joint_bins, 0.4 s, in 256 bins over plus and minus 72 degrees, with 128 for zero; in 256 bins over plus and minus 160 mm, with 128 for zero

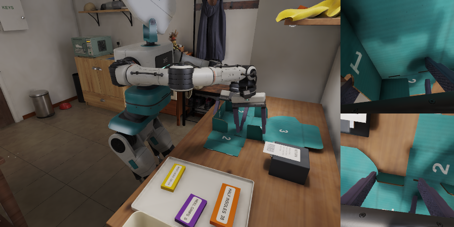R joints 96 17 -99 71 87 -79 -30, 596 -86 52, 21 -2 -98, -97 9 -21, 97. L joints 71 25 -74 85 93 -74 -43, 484 -14 19, -7 -50 -86, 99 -13 -1, 127. Torso joints 277. Base. Camera 582 -931 519, -37 82 -44, 92 40 -2

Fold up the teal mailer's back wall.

131 124 135 117 143 111 119 129 128 128 128 128 128 128 128 255 128 128 128 128
